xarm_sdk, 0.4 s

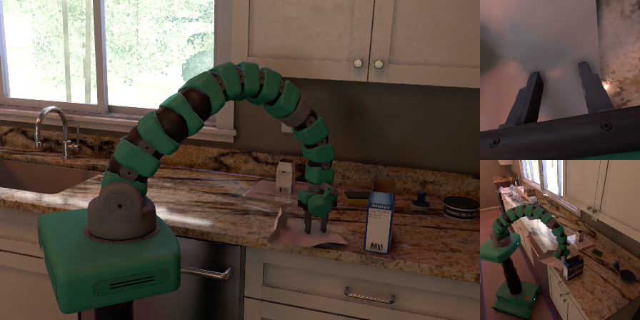R 629 28 13, 0 0 -100, 99 -14 0, 41. Camera -260 -1191 619, 44 86 -26, 89 -45 3
arm.set_servo_cartesian([629.2, 27.8, 13.0, -180.0, -0.1, 82.2])
arm.set_gripper_position(321)

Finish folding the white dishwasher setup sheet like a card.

arm.set_servo_cartesian([636.3, 11.0, 10.8, -179.6, -0.1, 65.9])
arm.set_gripper_position(322)
